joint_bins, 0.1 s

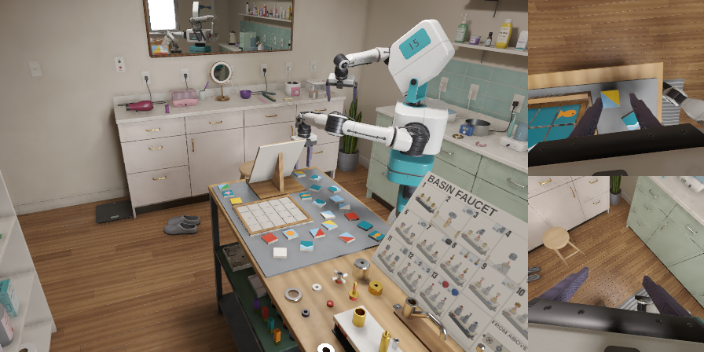R joints 149 23 -133 90 -60 104 -49, 441 -283 336, 0 -50 -87, -100 0 0, 128. L joints 98 9 -109 65 105 -78 10, 552 51 57, 0 0 -100, -67 -74 0, 64. Torso joints 373. Base. Camera 101 1706 850, 33 -83 -45, -93 -38 1

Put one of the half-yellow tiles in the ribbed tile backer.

128 128 128 128 128 128 128 255 127 128 128 127 127 129 127 127 128 128 128 128
